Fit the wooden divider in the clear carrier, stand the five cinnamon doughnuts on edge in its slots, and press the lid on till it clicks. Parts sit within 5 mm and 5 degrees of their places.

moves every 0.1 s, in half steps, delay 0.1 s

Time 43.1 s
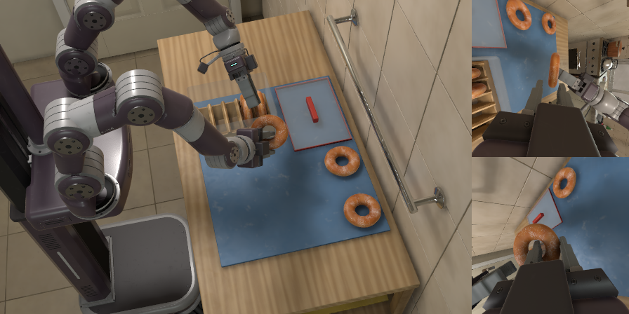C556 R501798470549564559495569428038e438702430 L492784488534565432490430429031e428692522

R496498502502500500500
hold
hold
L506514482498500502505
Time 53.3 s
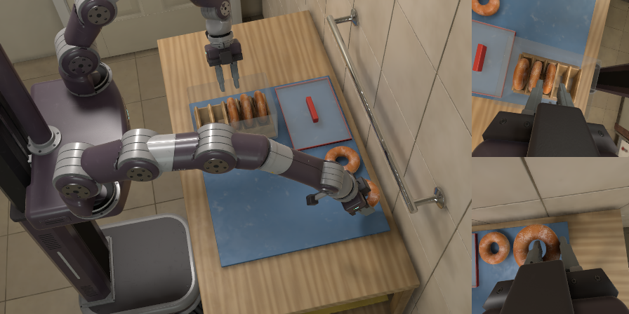C556 R560818433549585517525505403037e472737423 L473801520507589455404494473031e429695533

R416468554530510505500 L523470452476456520500
R412474554530512505500 L523476452476454520500
R410474553530512505500 L525474452476454520500
R410474553532512505500 L525474452476454520500
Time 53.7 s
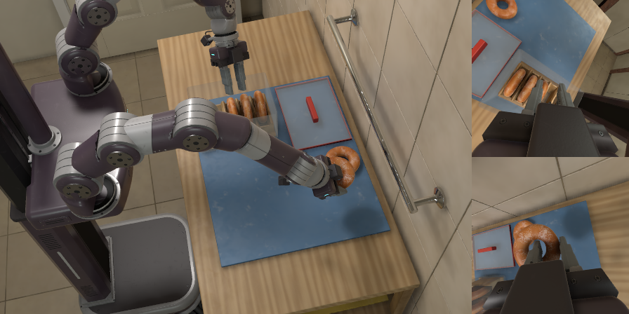C556 R543810444550581530516526405037e463719425 L479795510511582444420474446031e428694531

R410476555532512505497e453462509 L525476452474454520500
R412476556532512505500e455464512 L525476452474454520500
R412476556532512505500e451472511 L525476454476452520500e503502492
R412476554532512503500 L525476454476452520500e500494484
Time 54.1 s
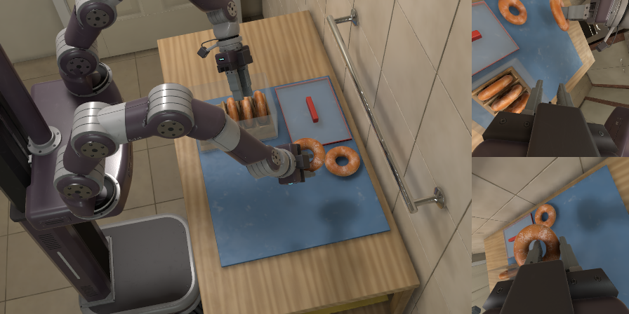C556 R524805455551574543506547412037e452709427 L484790500519574436448452429031e429694528

R414474554530510503500 L525474454476454520500
R421476548528510503500 L522476458476458518500
R431480543526508505500 L522480462478462516500
R448484533520506504500 L517486470485468513500
